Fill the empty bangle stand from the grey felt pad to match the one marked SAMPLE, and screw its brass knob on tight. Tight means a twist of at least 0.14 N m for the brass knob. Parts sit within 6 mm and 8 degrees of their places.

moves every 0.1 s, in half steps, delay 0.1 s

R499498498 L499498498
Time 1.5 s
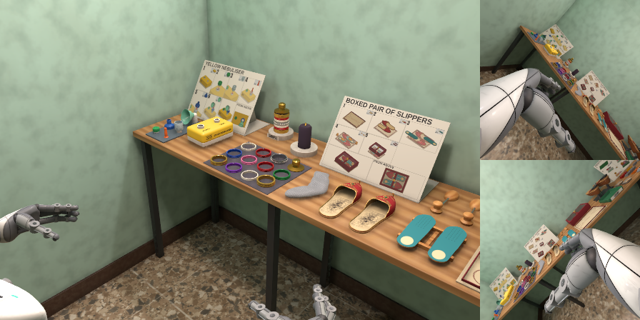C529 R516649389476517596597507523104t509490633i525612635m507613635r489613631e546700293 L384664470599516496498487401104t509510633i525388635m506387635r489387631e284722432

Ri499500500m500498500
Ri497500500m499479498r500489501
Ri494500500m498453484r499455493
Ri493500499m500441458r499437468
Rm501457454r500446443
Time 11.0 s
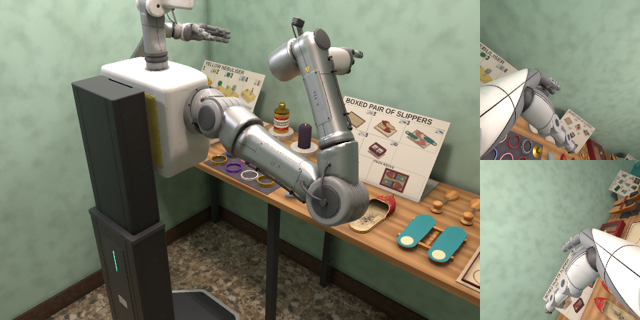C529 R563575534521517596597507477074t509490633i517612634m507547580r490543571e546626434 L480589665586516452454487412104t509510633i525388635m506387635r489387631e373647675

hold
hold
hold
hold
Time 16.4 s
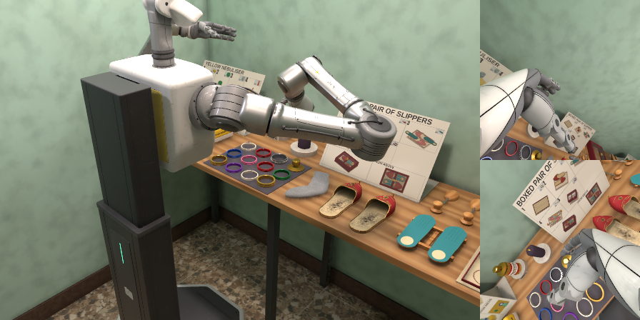C529 R546646613470553579580559491054t511503634i516599635m507547580r489543571e585626510 L484589670586516451453487413104t509510633i525388635m506387635r489387631e377647682

R426564538475482483500
R433562526476482478500
R443560516478482474500
R453558509479484473500e479498587
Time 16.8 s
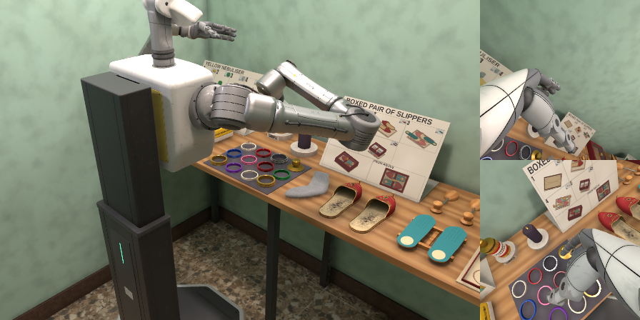C529 R529662622467571563588546494054t511503634i516599635m507547580r489543571e582631535 L484589670586516451453487413104t509510633i525388635m506387635r489387631e377647682

R462556504479486473500e482472585
R473550498482488470500e485456579
R486544494484488469500e482458570
R493542493485488467500e480460566
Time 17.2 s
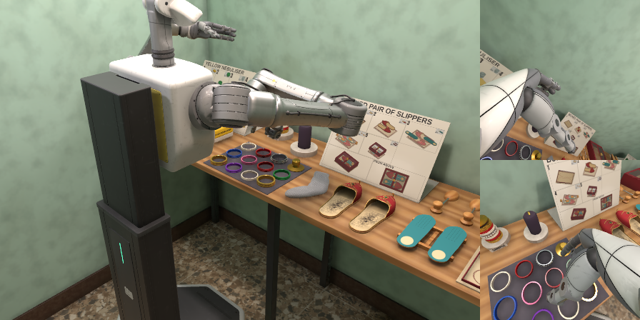C529 R521674623477584549596527498054t511503634i516599635m507547580r489543571e578627552 L484589670586516451453487413104t509510633i525388635m506387635r489387631e377647681

R497538489486488469500e478458563
R499532490488490473500e474464559
R500524492490494479500e478468549
R500512494495496489500e485480528
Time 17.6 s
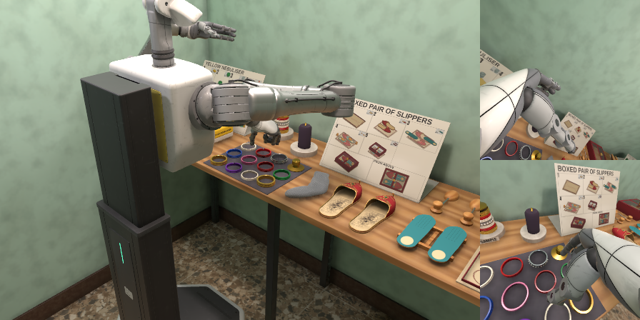C529 R521683622493591540600505505054t511503634i516599635m507547580r489543571e573619565 L484589670586516451453487413104t509510633i525388635m506387635r489387631e377647682

Re496494507
R501498496499500499500
hold
hold
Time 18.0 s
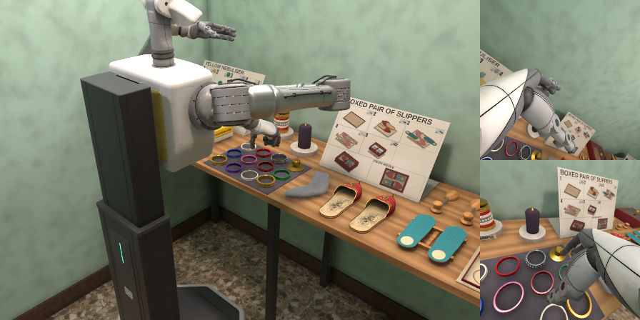C529 R521685621498593538600500507054t511503634i516599635m507547580r489543571e571616569 L484589670586516451453487413104t509510633i525388635m506387635r489387631e377647682

hold
hold
R499498496
hold
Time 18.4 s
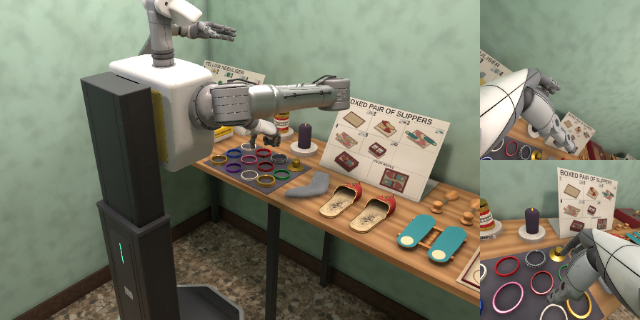C529 R521685621498593537600500507054t511503634i516599635m507547580r489543571e571616569 L484589670586516451453487413104t509510633i525388635m506387635r489387631e377647682

R499498496
hold
hold
R500520480504502501500e500496500
R502544459510506502500e499494504
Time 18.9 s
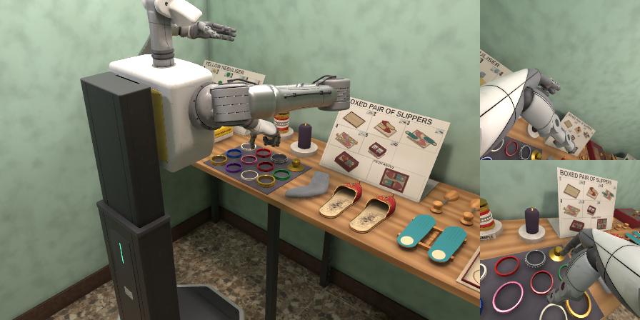C529 R521685621498593538600500507054t511503634i516599635m507547580r489543571e571617569 L484589670586516451452487413104t509510633i525388635m506387635r489387631e377647682

R504560443516508502500e494494511
R502564436517510503500e486500520
R503560434516508502500e484504524
R503552434513508502500e480514522
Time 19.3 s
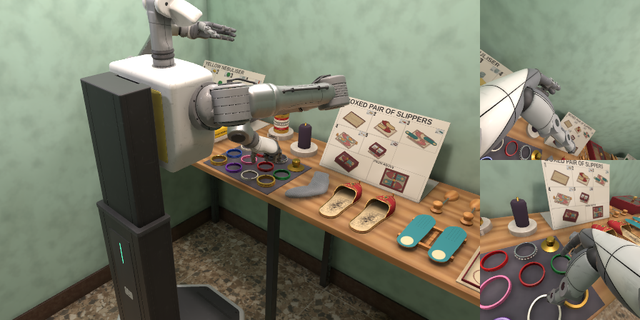C529 R522698610498588548600502501054t511503634i516599635m507547580r489543571e570616571 L484589670586516451452487413104t509510633i525388635m506387635r489387631e377647682

R502540439511508500500e484516521
R502530451510506502500e483516517
R501516469e490504513
R502506487500502500500e496500504
